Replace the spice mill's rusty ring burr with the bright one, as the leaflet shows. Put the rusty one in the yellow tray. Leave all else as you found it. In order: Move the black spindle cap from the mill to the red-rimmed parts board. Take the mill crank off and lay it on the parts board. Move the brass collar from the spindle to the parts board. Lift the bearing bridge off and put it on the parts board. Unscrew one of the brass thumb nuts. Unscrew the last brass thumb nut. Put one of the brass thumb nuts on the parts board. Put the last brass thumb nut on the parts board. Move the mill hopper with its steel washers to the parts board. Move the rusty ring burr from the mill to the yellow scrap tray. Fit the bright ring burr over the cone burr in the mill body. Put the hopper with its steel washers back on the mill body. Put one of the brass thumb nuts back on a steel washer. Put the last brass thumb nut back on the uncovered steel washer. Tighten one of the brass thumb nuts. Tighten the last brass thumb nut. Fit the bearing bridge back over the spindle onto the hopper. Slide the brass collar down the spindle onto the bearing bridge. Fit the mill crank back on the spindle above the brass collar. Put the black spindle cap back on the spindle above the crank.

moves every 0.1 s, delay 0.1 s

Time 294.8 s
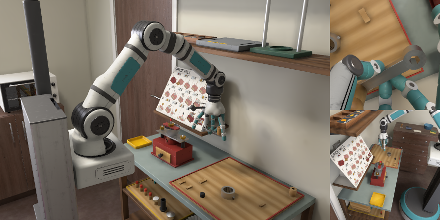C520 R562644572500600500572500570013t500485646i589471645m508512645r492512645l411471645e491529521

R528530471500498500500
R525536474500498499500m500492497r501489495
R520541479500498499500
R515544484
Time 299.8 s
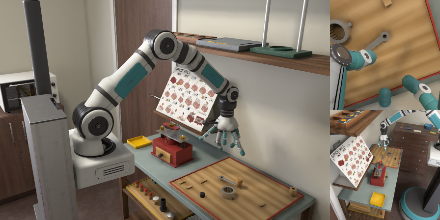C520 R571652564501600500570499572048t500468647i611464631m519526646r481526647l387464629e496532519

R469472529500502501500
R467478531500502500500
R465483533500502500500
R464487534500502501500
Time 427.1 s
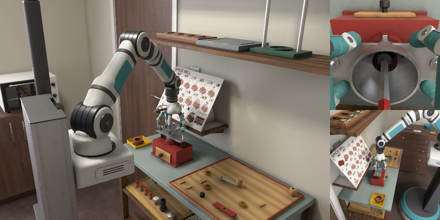C520 R514659621500600500523500597104t500440646i557481646m535549646r465549647l443481647e474538546

R499479499
R500478499
R500484498
R500492498
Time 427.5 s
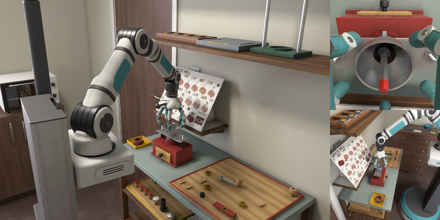C520 R513652621500600500523500597104t500440646i557481646m535549646r465549647l443481647e473535544

R500497499
hold
hold
R500487497t500504500i496501500m498497500r502497500l503501500
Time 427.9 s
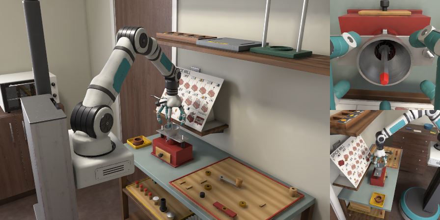C520 R514650622500600500523500597104t500440646i557481646m535549646r465549647l443481647e473535544

R502474493500501500500t500507500i493502500m496494500r504494500l507502500
R510468482500503500500t500510500i490503500m494491500r506492500l510503500
R519470470500504500500t500511500i489504500m493490500r507491500l511504500
R526480460500504500500t500512500i489504500m493490500r507490500l511504500
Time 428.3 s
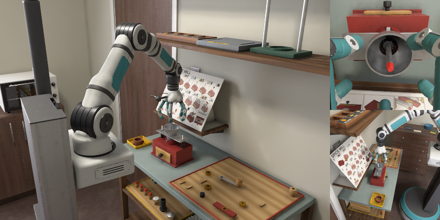C520 R516641618500600500525500597092t500447646i551483646m532544646r468544647l448483647e472530539

R528492455500504500500t500512500i489504500m493491500r507490500l511504500
R529498453500504500500t500511500i489504500m493491500r507490500l512504500
R529499453500503500500t500511500i489504500m493491500r507490500l512504500
R529499453499503500500t500511500i489503500m493491500r507490500l512504500
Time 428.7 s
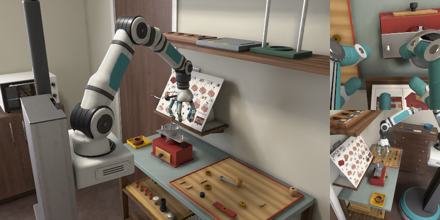C520 R528637600500600501531500595065t500461646i539488646m524533646r476533647l461487647e475524528

R529499453499503500500t500505500i491503500m494492500r503495500l505502500
R530499453500503499500t500505500i495501500m497496500r503495500l505502500
R530499453500503499500t500501500i499500500m499499500r501499500l501500500
R529499454499503500500t500507498i492503497m495493497r507491496l511503496
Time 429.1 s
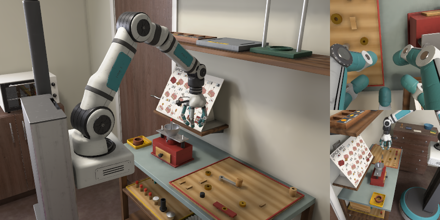C520 R541637579500600501535499594044t500470646i528491647m517524646r482525647l470491647e478521519

R529499454499504500500t500501500i499501500m500499500r501499500l502500500
R529499454500504500500t500504499i494502498m497495498r504495498l506502498
R529499453500503499500t500498501i502499501m501502501r498502501l498499501
R530500453499503499500m501501501r499502501l498500501
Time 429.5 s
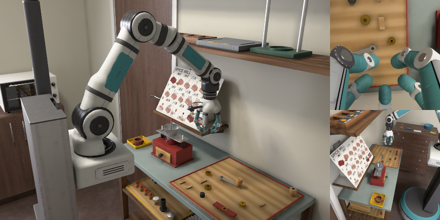C520 R555637560500600501540500592036t500474646i525492646m516521645r485521646l476492646e482520512

R530502453499504500500
R529506454500504500500
R528511455500505500500
R527517457500505499500
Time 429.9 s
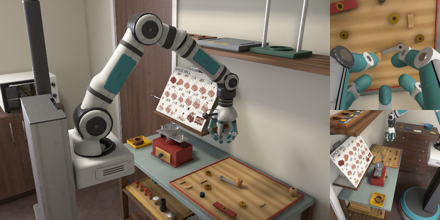C520 R568638539500600500545500589039t500473646i526492646m516522646r484522647l474492646e488522505

R525524459499505499500
R522531463499505500500
R520538469500504500500
R515543475500503499500
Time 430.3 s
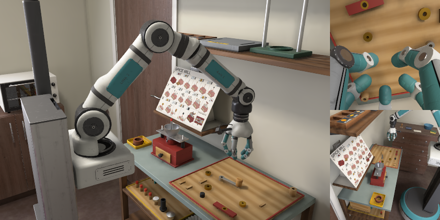C520 R580649522499600500552500585039t500473646i526491646m516522646r484522647l474492647e499528501

R511547481500503499500
R507550487500503499500
R504550492500503499500
R501540496499503499500
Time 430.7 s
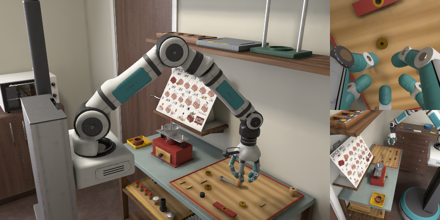C520 R586670513499600501556500583039t500473646i526491646m516522646r484522647l474492647e511540499

R500528498
R499514500500501499500
hold
hold
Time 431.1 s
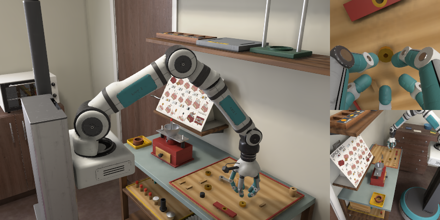C520 R586683512500600500558500581039t500473646i526491646m516522646r484522647l474492647e516547499

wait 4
R499499500
hold
hold
R500499500
hold
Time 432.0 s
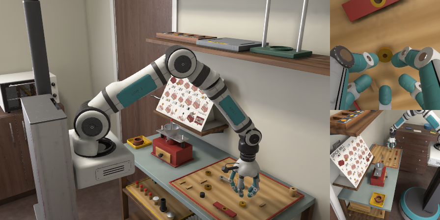C520 R586683512500600500559500581039t500473646i526491646m516522646r484522647l474492647e516547500

R499504500
R498512499
R498520499
R499525499
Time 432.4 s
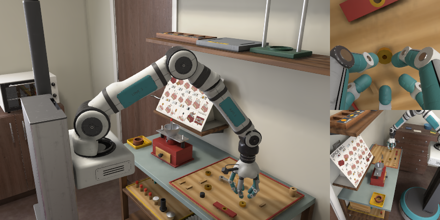C520 R586686512500600500559500581039t500473646i526491646m516522646r484522647l474492647e517549500

R499523500
R499515500
R499509500
R499508499
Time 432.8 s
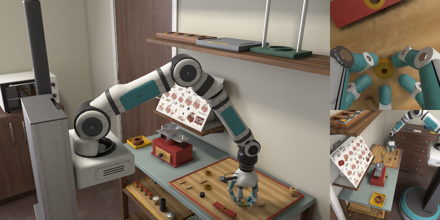C520 R586696512500600500559500581039t500473646i526491646m516522646r484522647l474492647e521555500

R499505499
hold
hold
Rt500501500i499500500m499499500r501498500l502500500
Rt500505500i496501500m497497500r503496500l505501500
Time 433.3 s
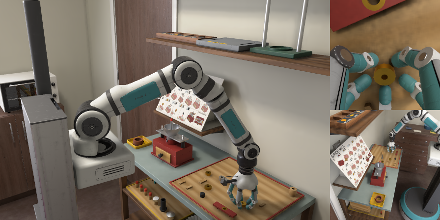C520 R586698512500600500559500581039t500473646i526491646m516522646r484522647l474492647e522557501

hold
Rt500505500m497497500r503496500l505502500
Rt500504500i496502500m497496500r503496500l504501500
Rr502497500l503501500
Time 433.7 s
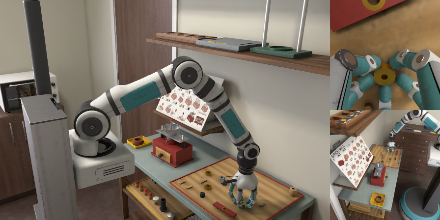C520 R586698512500600500559500581029t500478647i522492646m513519646r487518647l479493647e522557501

Rt500502499i498501499m499498499r502497498l503501498
Rt500505497i494502496m496494496r505493495l508503495
R500500500t500509495i489503494m493490493r508489492l513504493
Rt500510495i488504494m492490493r508489493
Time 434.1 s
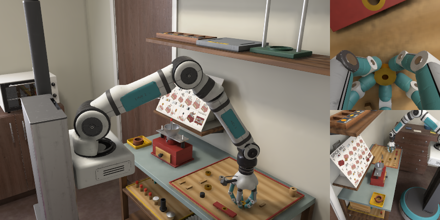C520 R586698512500600500559500581025t500479646i520494645m512516646r489516646l481494646e522557501

R499498500l512504494
R499491499
R499482500
R497469503i489503494
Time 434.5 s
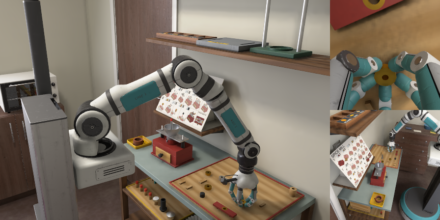C520 R586696512500600500559500581024t500480646i519494645m512516645r489516645l482494645e521556501

R494459508500499500500
R487458519t500510495i488503494m492490493r508489493l513504493
R480465530500499500500
R475476539t500509495i489503494m492491494r508490494l512504494
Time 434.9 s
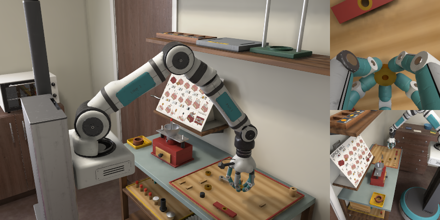C520 R582680519501600500558500582024t500480646i519494645m512516645r489516645l482494645e514545502

R473484543500499501500t500510495i487503493m491489493r509488493l514504493
R472487544t500509495i489502494m493491494r508490494l512504494
R471486543501499500500t500510494i487503493m491489493r509488492l514504492
R471486544501498500500t500510495i488503494m492490494r508489493l513504493
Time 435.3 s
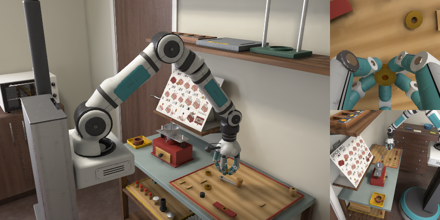C520 R570673538500600500557500582024t500480646i519494645m512516645r489516646l482494646e505537510

R472487544
R472487543t500509496i489502495m492491494r508490494l511504494
R472487543500499501500t500510495i487503494m491489493r509488492l513504493
R472487543i488503494m492490493r509489493
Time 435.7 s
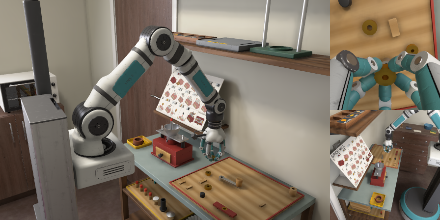C520 R558667557500600500555500583024t500480646i519494645m512516645r489516646l482494645e497533518

R472487544501499500500t500509495i489502494m492491494r508490493l511504494
R472486544t500510495i487503493m491489493r509488492l513504493
R472486543501499500500t500509495i489502494m492491494r508490493l511504494
R472487542
